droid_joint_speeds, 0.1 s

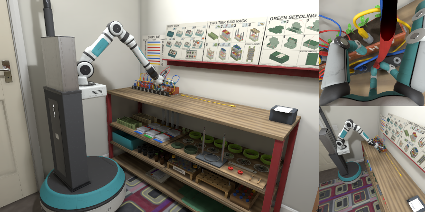R joints 18 33 108 112 23 45, 739 -117 852, 76 12 -63, -61 -16 -77, 49, tips 0 -31 132, 113 -37 129, 13 30 133, -14 29 133, -113 -37 129. Torso joints 563. Base. Camera -622 -1312 1173, 71 65 -27, 68 -74 2

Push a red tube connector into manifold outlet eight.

[0.00, 0.00, 0.00, 0.00, 0.00, 0.00, 0.69, 0.000, 0.000, 0.000, 0.000, 0.000, 0.000, 0.016, -0.012, -0.001, -0.011, -0.011, 0.002, 0.000, 0.000, 0.000, 0.000, 0.000, 0.000, 0.00]
